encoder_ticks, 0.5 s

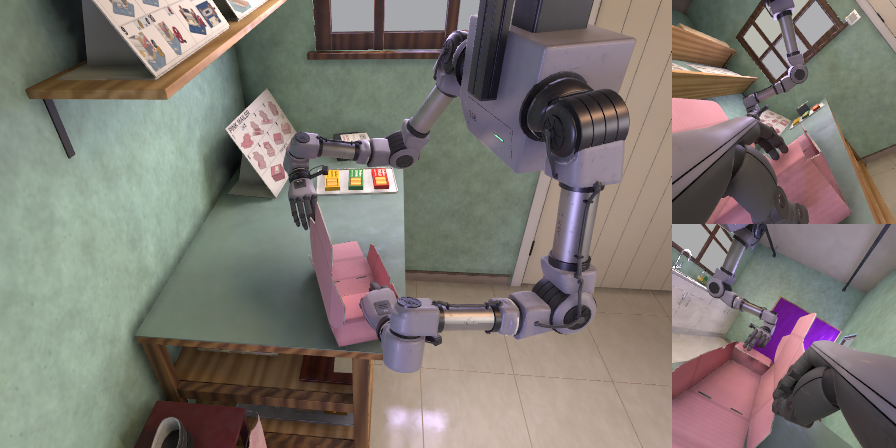R joints 14 22 90 92 -95 -71, 447 -193 937, -6 53 -84, 7 85 53, 0, tips 15 39 124, 21 52 126, 5 54 125, -11 51 122, -30 57 109. L joints -7 12 106 82 -89 -80, 339 112 874, 1 -55 -84, -1 84 -55, 69, tips 15 -5 124, 24 -89 125, 5 -89 126, -11 -40 66, -27 -37 60. Torso joints 532. Base. Camera 553 811 1653, -13 -80 -58, -98 19 -4
2207,2300,3077,3095,962,1237,0,15,39,124,21,52,126,5,54,125,-11,51,122,-30,57,109,1972,2189,3259,2983,1031,1139,69,15,-5,124,24,-89,125,5,-89,126,-11,-40,66,-27,-37,60,532,0,0,2048

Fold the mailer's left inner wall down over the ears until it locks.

2323,2135,2979,2950,867,1200,0,18,66,113,20,37,120,5,46,122,-11,51,122,-29,52,109,1972,2189,3258,2982,1030,1140,68,15,-4,124,24,-89,125,5,-87,125,-11,-40,66,-27,-37,60,532,0,0,2048
